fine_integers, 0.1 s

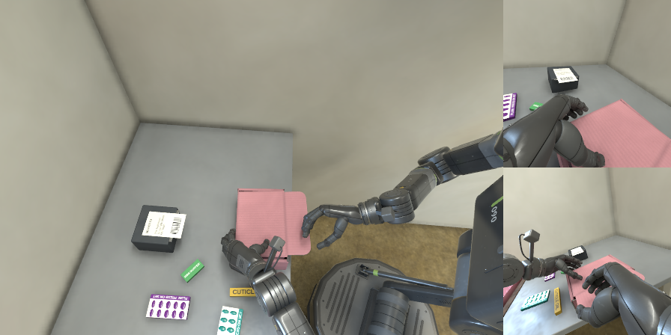R 368 71 142, 26 76 -59, 96 -24 12, 30, tips 15 24 124, 21 69 125, 4 69 125, -13 70 121, -27 72 109. L 530 132 94, 13 -71 -70, -98 -19 2, 84, tips 15 2 124, 21 -96 126, 4 -97 125, -13 -97 122, -27 -94 107. Base. Camera 384 399 880, 26 -51 -82, -89 -46 0
36844,7085,14196,-18789,-15647,-10562,2994,1490,2417,12437,2115,6924,12535,354,6897,12537,-1259,7002,12134,-2735,7156,10932,52975,13203,9440,19400,-15836,8012,8379,1534,239,12435,2085,-9629,12553,420,-9651,12513,-1269,-9655,12171,-2721,-9416,10728,0,0,0

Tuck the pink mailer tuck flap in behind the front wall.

37137,8593,11900,-18707,-15813,-10328,2999,1521,2451,12390,2118,6922,12535,356,6904,12534,-1257,7008,12131,-2812,7193,10917,53100,13314,9142,19445,-15872,7995,8096,1189,-4,12470,2092,-9664,12494,424,-9668,12513,-1265,-9672,12170,-2795,-9741,10569,6,-3,1
